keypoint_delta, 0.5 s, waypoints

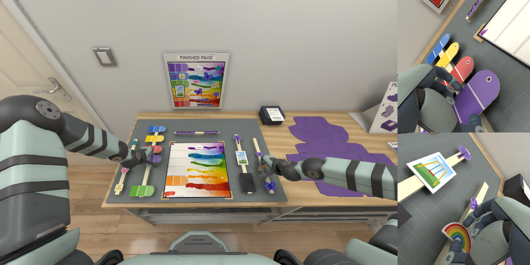R 315 647 316, -1 100 0, -1 0 100, 14, tips 14 21 90, 14 59 92, 5 37 58, -8 35 51. L -244 647 364, 1 100 0, 0 0 -100, 26, tips 14 -13 91, 14 -66 91, 5 -37 54, -8 -35 48. Base. Head 0 50. Camera 683, 0 76 64, 100 0 0

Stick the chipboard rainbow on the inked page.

R390493521499501514500500486t500508497i502491497m500501497r500501498 L593497563501500515501500485t500491497i501511497m500500500r500500500 B500500500
